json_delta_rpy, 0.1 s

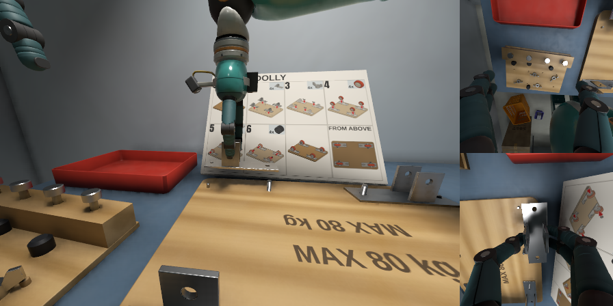R 483 47 88, 1 0 -100, 100 2 1, 28, tips 0 -23 144, 12 22 146, -12 22 146. L 328 292 208, 0 0 -100, 0 -100 0, 126, tips 0 75 145, 12 -74 147, -12 -74 147. Base. Camera 190 12 154, 96 12 -25, 13 -99 0

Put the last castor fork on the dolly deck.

{"right": {"position": {"x": -9.9, "y": 0.2, "z": -1.8}, "grip": 0.11}}
